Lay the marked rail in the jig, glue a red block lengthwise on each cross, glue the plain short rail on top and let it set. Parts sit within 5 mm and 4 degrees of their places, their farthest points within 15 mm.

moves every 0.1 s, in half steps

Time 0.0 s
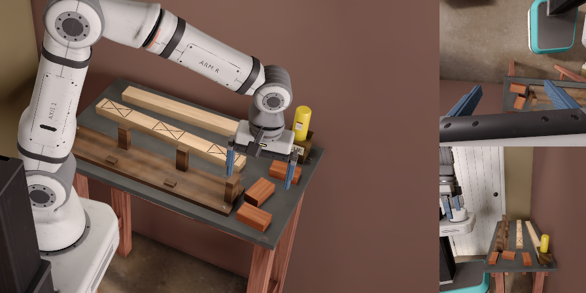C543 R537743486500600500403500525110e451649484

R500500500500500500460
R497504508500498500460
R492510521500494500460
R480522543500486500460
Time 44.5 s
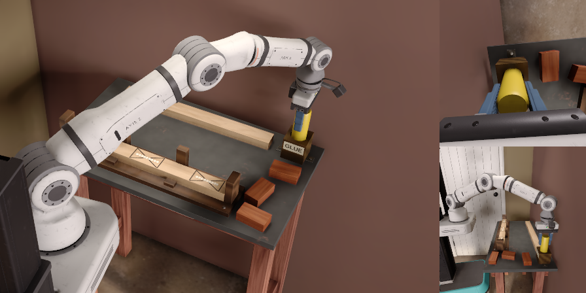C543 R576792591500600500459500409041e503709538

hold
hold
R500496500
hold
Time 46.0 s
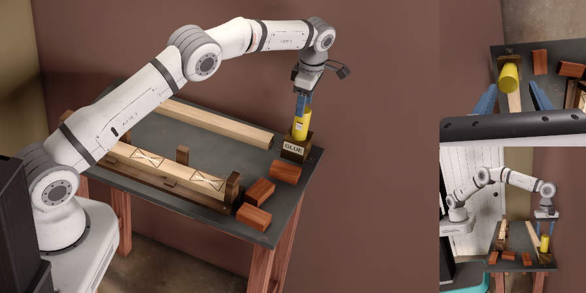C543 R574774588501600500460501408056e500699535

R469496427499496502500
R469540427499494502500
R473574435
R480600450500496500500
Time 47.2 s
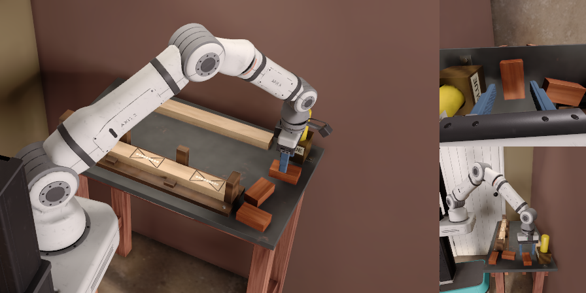C543 R567807569500600500464500407059e502696529

hold
R498510499
R498522499
R498538499
R500542500
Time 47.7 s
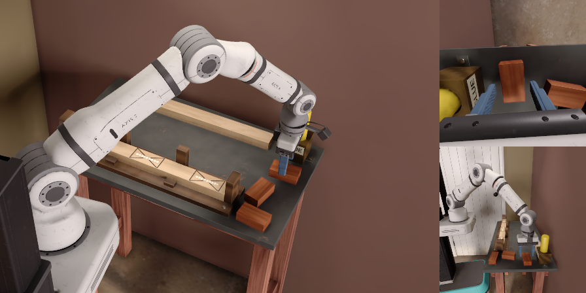C543 R566811569500600500464500407059e502698529

R500538500
R500526500500500497478
R498516499
R500506500500500500500
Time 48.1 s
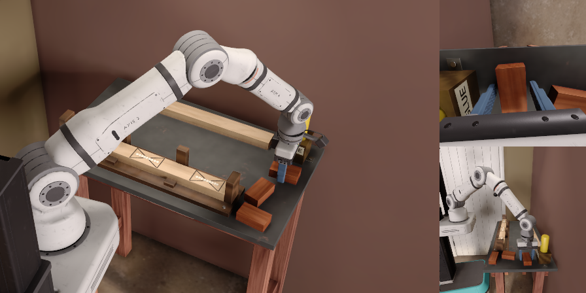C543 R566817569501600500464500407054e504701530

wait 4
R500500500500500500492
hold
hold
R498486499
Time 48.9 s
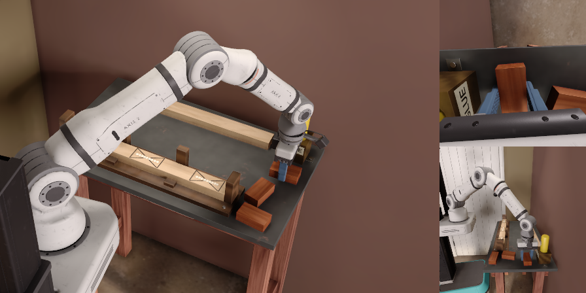C543 R566818569501600500464500407043e504701530

R497468498
R482446494
R464436485
R441430478500502500500
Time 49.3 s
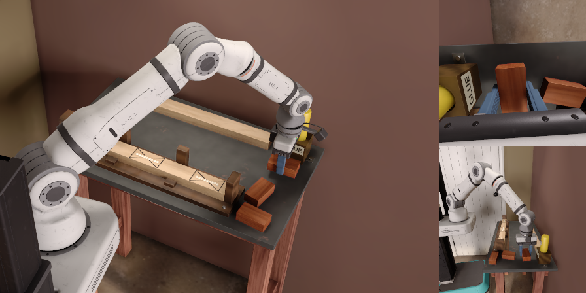C543 R563809567501600500464500407043e500693528

R426430472
R417434471500502500500
R411440469499502502500
R408448466
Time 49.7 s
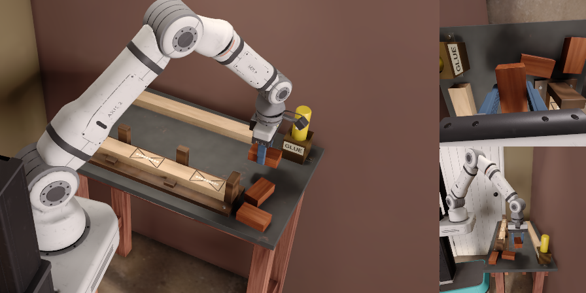C543 R547796562501600500462501407043e488676523

R405456464499504502500
R403466463
R400478463500502500500
R404500465500502500500
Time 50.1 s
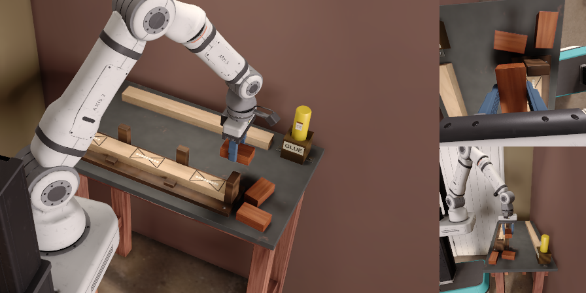C543 R528789554501600500461501408043e474664516

R412524467
R434550475499502502500
R456562485
R478558493
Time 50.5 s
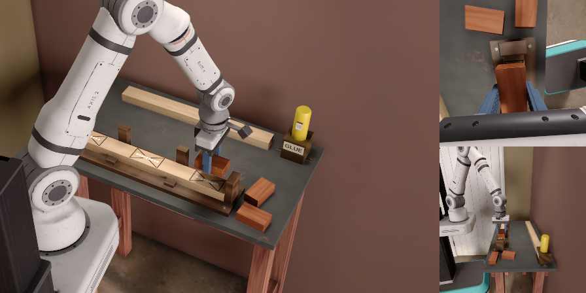C543 R514797549501600500459500409043e471662517

R491542496
R498522499
hold
hold
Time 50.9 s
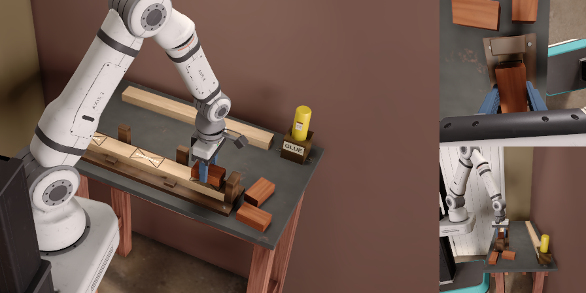C543 R513803549501600500459500409043e474665519

hold
R498506499
R497512500
R497516500
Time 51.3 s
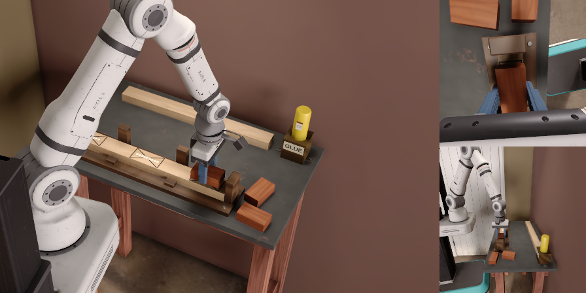C543 R512804549501600500459500409043e474665520

R497516500
R497516500
R500512500
R500506500
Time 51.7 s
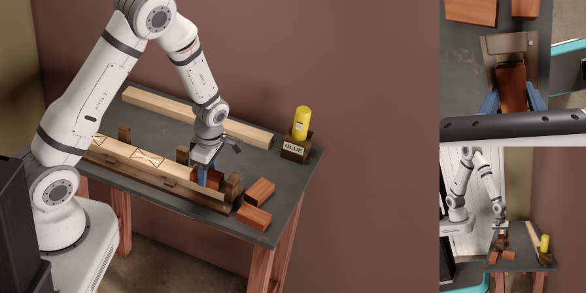C543 R512807549501600500459500409043e476667521

hold
hold
R500502500500500500514
R500500500
hold
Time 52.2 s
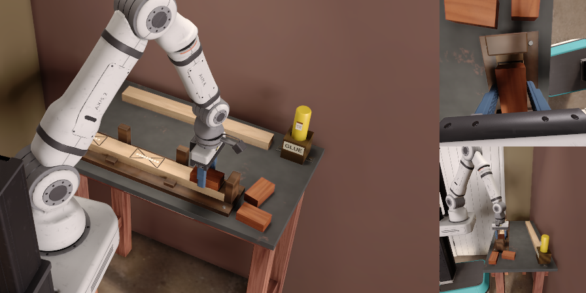C543 R512807549501600500459500409053e476667521

hold
hold
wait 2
R500486500
R503470500
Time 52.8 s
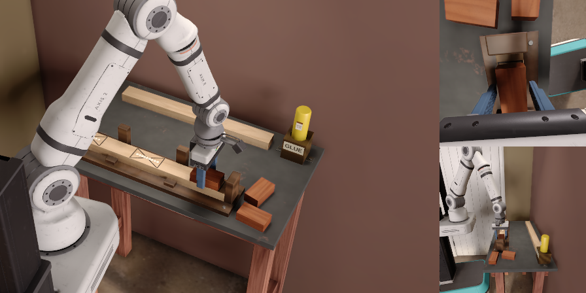C543 R512806549501600500459500409057e476667521

R513450500500504500500
R528442499500506500500
R556442499500510500500
R581452498500514500533
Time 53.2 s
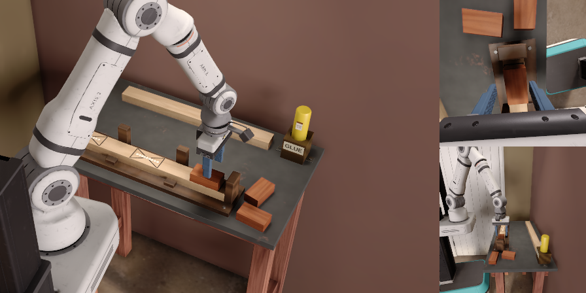C543 R518796549501600500456500410057e472663516

R598470496500518500500
R602490497500518500500
R600516497500518500500
R590540497502516501500
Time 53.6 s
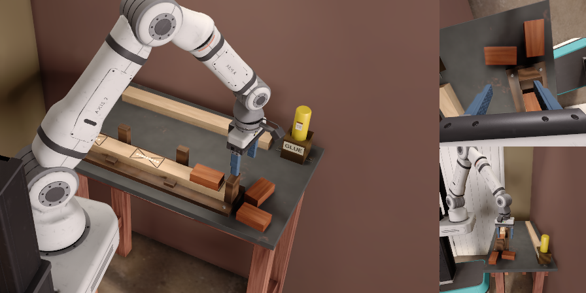C543 R537793548501600500445500416076e481668515

R567560497500512500500
R544566498500508500500
R520556500
R507542500
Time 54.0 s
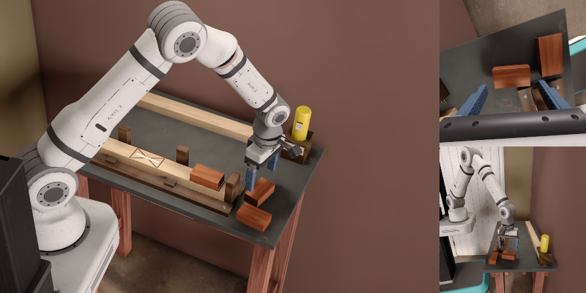C543 R548805548500600500440500420090e492678518

R500520500
R500508500
R500500500
hold
hold
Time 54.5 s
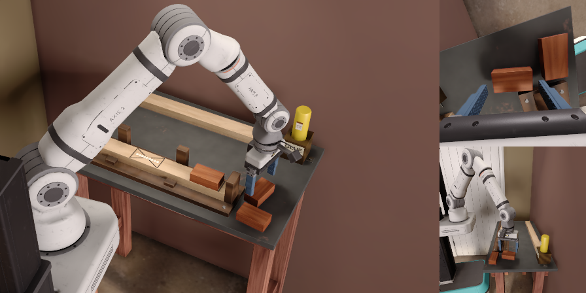C543 R548808548500600500440500420090e493679519

R500510500500502500503
R500522500
R500538500
R500542500
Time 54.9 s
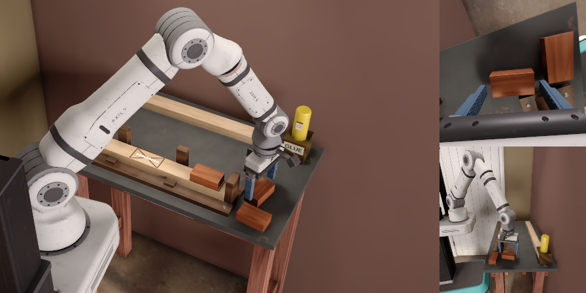C543 R548813548500600500439500420093e495682520

R500538500
R500526500501500498481
R500514500
R500506500
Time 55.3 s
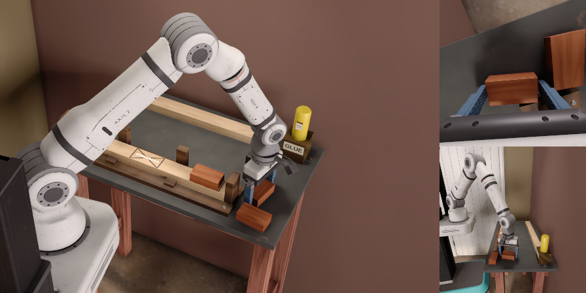C543 R548818548500600500439501420085e498685521

hold
R500500500
hold
R500500500500500500492
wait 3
R500484500
R498466499
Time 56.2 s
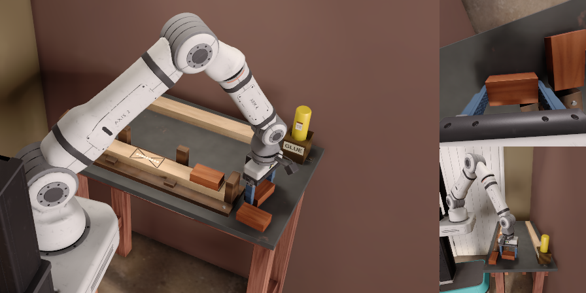C543 R548817548500600500439501420079e498685521

R497438500
R494418501500502500500
R489400504500506500500
R479392504499512502500
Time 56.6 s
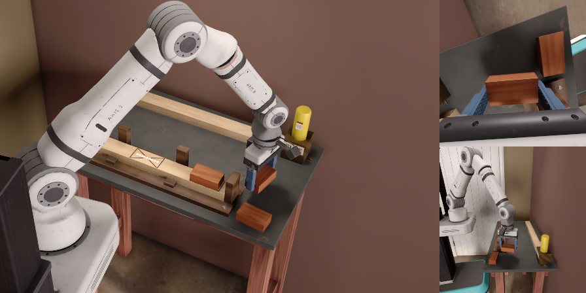C543 R547802548501600501438501421079e490676517

R467392508499516502500
R457396510500522500500
R445404514500528500500
R435412517500532500500
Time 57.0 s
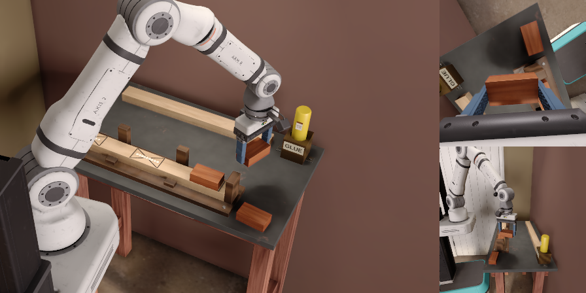C543 R539781550501600500427501431079e476664513

R428428519499536502500
R426442519499538502500
R424458518500538503500
R424470521502538501500
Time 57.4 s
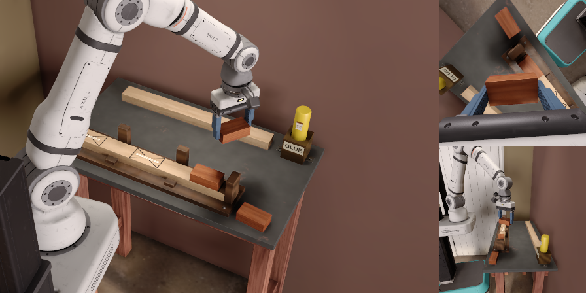C543 R524769554501600500412500452079e463656509

R423482520500538500500
R423490520500540500500
R423496520500540500500
R426504519502538501500
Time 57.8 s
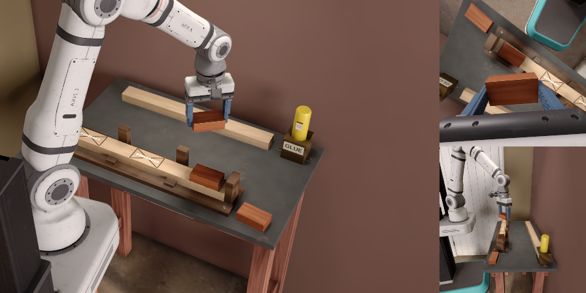C543 R508766558501600500402501478079e453652507

R426514519502538501500
R423520520502538501500
R423530520500540500500
R423538520499540502500
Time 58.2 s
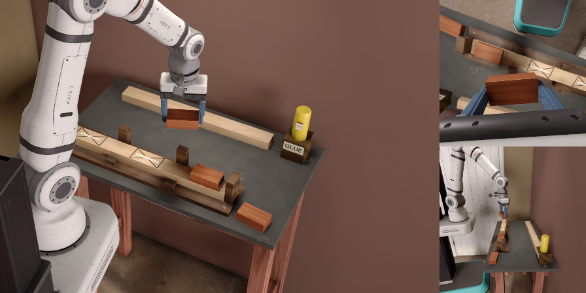C543 R493770562501600500400501504079e447651508

R424552521500538503500
R426564519502538501500
R432580517500534500500
R441590516500530500500
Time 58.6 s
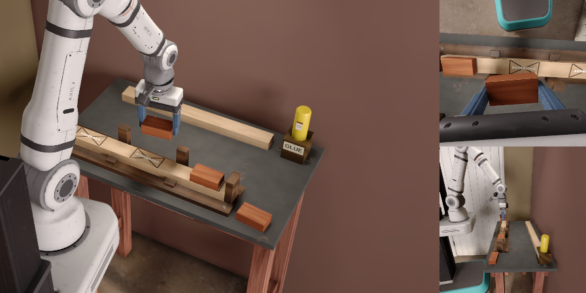C543 R478783565501600500405501530079e447653515

R457592510502522501500
R472584507502514501500
R486566502502508501500
R493546502
